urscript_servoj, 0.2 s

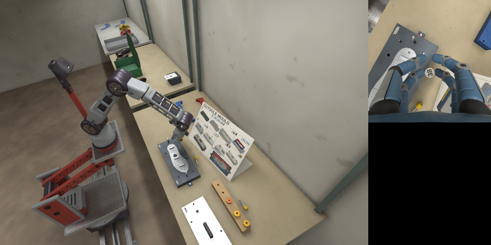R joints 37 39 94 18 68 -78, 750 -250 106, -9 43 -90, 87 48 14, 10, tips 19 -13 145, 18 13 145, -18 18 147, -18 -18 147. Torso joints 378. Base. Camera 529 -1062 1035, 23 68 -69, 90 -42 -11
servoj([0.6428, 0.6843, 1.6465, 0.3207, 1.1856, -1.3578])
rq_move(234)
set_thumb([0.019, -0.013, 0.145])
set_index([0.018, 0.013, 0.145])
set_middle([-0.018, 0.018, 0.147])
set_ring([-0.018, -0.018, 0.147])
set_torso([0.378])
set_base([0.000, 0.000, 0.0000])

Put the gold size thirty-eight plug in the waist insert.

servoj([0.5929, 0.7021, 1.5955, 0.1468, 1.2353, -1.5330])
rq_move(255)
set_thumb([0.019, 0.002, 0.138])
set_index([0.018, -0.008, 0.134])
set_middle([-0.018, -0.010, 0.133])
set_ring([-0.018, 0.010, 0.133])
set_base([0.000, 0.000, 0.0001])
